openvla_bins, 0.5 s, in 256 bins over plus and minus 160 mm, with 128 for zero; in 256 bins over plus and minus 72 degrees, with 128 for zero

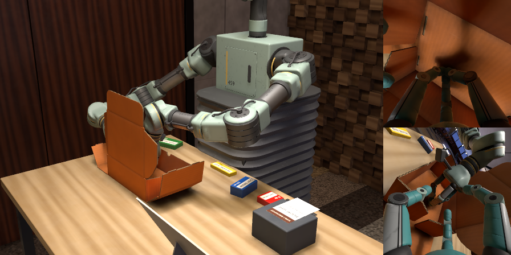R -203 49 1499, 61 41 -68, -66 -21 -72, 67, tips 0 -43 147, 38 22 147, -32 20 147. L -177 153 1469, -32 81 50, 95 26 18, 0, tips 0 1 145, 4 -7 147, -6 -6 145. Base. Camera 657, -1 -94 -34

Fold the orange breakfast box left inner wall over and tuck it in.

125 126 125 128 128 128 168 128 127 127 128 128 128 124 130 127 128 128 128 128 128 128 74 128 128 128 128 128 128 128 128 128 128 128 128
